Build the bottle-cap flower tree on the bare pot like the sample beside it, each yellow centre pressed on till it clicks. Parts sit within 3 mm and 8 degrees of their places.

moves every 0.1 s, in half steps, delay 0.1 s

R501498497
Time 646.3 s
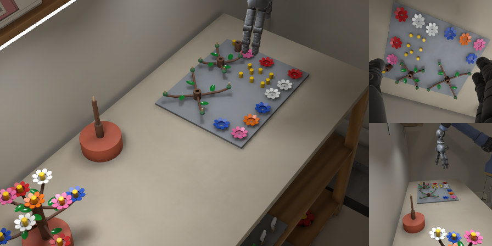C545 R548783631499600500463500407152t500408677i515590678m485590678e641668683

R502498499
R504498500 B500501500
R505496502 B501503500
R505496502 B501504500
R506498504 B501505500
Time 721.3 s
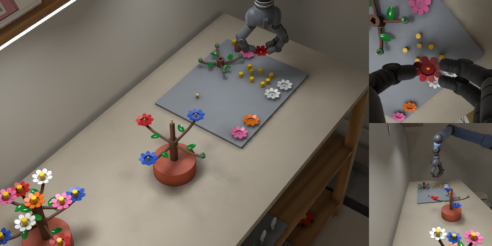C545 R554815646503600500600497504033t500467659i515522660m485524661e651702681

R464462409500508500500e440472471
R463464407500508500500e442474470
R463464407498508501500e437476465
R462470405498508501500e438460456
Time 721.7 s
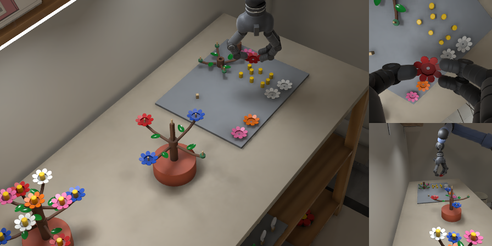C545 R545807626503600501600497499033t500467659i515522660m485524661e637695674

R462472405498506501500e437448446
R462474405500506500500e436462448
R462476405500508500500e437480455
R462478405497508499500e437486455
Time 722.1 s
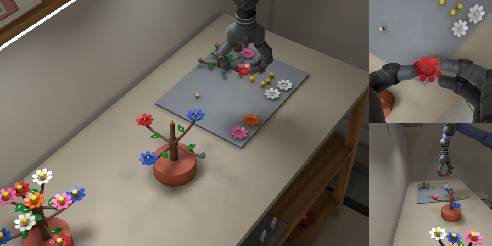C545 R536802605503600501600497493033t500467659i515522660m485524661e622684663

R461480403497506499500e436490453
R460482402498506501500e435492451
R460484402498508501500e436494448
R461486403500508500500e437494446
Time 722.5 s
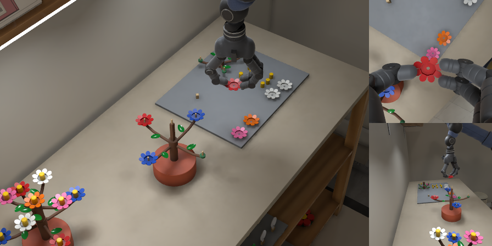C545 R527798584504600500599496488033t500467659i515522660m485524661e607680651

R461488403501508502500e436500444
R461490403499508503500e438502443
R461494403498506501500e439504440
R461496403498506501500e439506436
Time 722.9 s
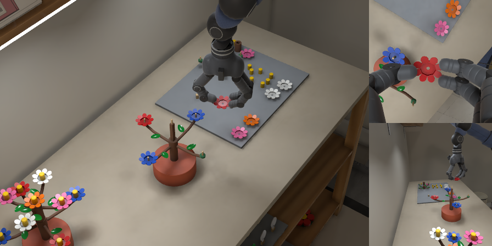C545 R518796563503600500598497481033t500467659i515522660m485524661e593679637

R461500403500506500500e440510433
R460504402500506500500e441512431
R461508403e443516430
R465514412499502503500e449518438
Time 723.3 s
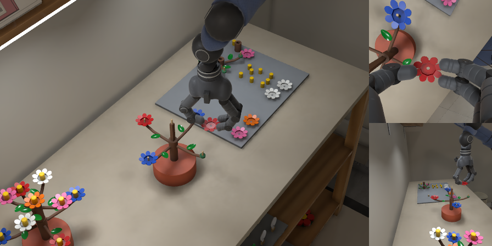C545 R510796545504600500597496477033t500467659i515522660m485524661e579679621

R472520427
R482518447
R488516466
R495508485
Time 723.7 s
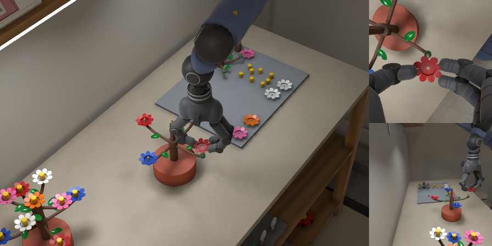C545 R503801528503600499597497477033t500467659i515522660m485524661e570683608

hold
hold
R505502511
R508508523
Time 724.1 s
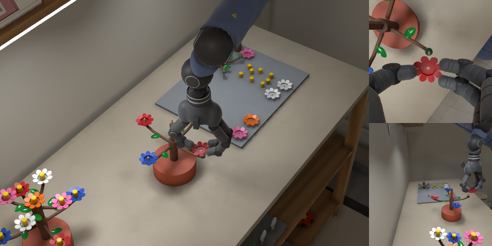C545 R502802528503600499597497477033t500467659i515522660m485524661e568684607

R508516521
R505522511
R504520503
R502512499
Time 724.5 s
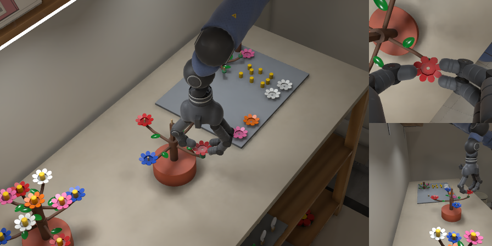C545 R503806532503600499597497477033t500467659i515522660m485524661e569686611

R501510497
R501512497
R502512499
R502510499
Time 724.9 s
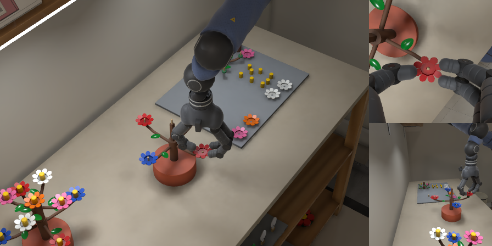C545 R503809532503600499597497477033t500467659i515522660m485524661e568688612

R501504497t500502501i500501502m500500501
R498500496t500498503i500510505m500508504
R496498497t500494505i500516506m500514505
R497498499t500493504i500515505m500515505
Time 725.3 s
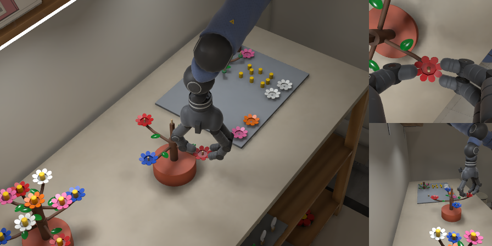C545 R503811532503600499597497477037t500467661i515527663m485527663e568689612

R497496499m500510503
Rm500504501
R501498497
hold
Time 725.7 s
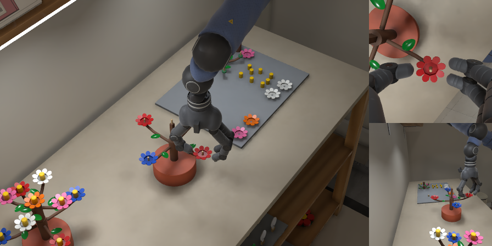C545 R503810532503600499597497477055t500461664i515539667m485539667e568689612

hold
Rt500499501
R501496497
R501488497t500499501e502492495
R501478497
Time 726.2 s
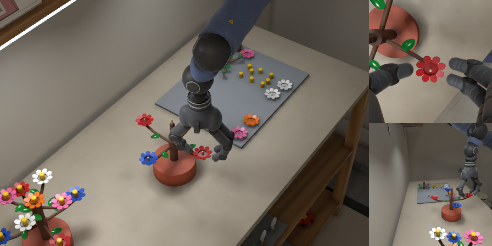C545 R503810532503600499597497477056t500460665i515539667m485539667e568689612

R503466496
R504458498
R502462499
R499472498
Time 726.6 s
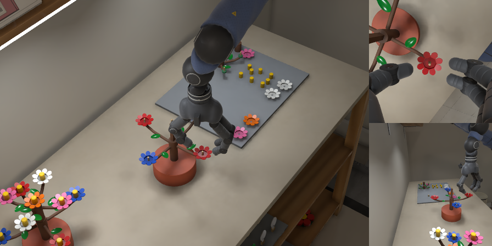C545 R503803532502600499597497477056t500460665i515539667m485539667e570685611

R501486497
R501494497
hold
hold
Rt500499500
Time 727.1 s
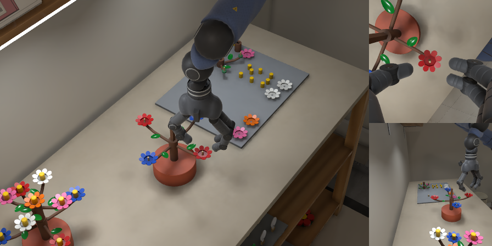C545 R503800532503600499597497477056t500460665i515539667m485539667e571683611

Rt500493505i500507505m500507505
Rt500476512i500523512m500523512
Rt500463513i500540512m500540512
Rt500460507i500538507m500538507
Rt500474501
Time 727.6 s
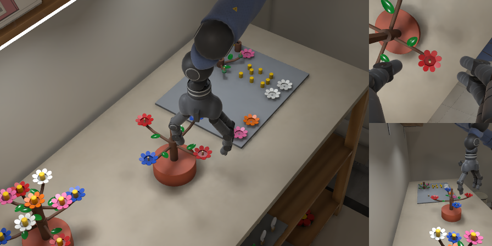C545 R503800532503600499597497477115t500431679i515569679m485569679e571683611

Ri500512499m500512499
Rt500493498i500508499m500508499
Rt500494498
hold
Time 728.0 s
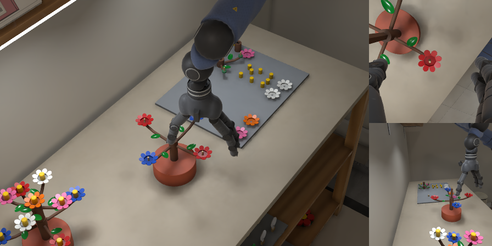C545 R503800532503600499597497477152t500411677i515589678m485589678e571683611

Rt500498500
R506494495t500509500i500491500m500491500
R516484492t500513501i500488500m500488500
R535478490i500489500
